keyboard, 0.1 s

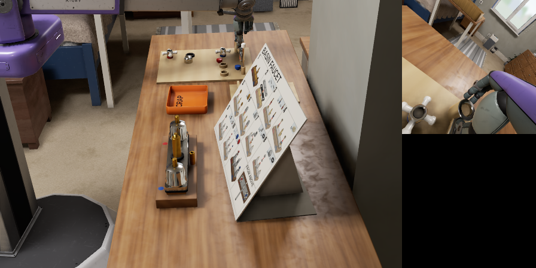R 117 768 1905, 0 100 0, 2 0 100, 39, tips 15 20 122, 24 75 123, 6 73 123, -8 31 79, -18 32 71. Camera 824, -2 53 85, 100 4 0

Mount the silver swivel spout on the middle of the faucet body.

> x8 thumb 0 2 0 index 0 -1 0 middle 0 -1 0
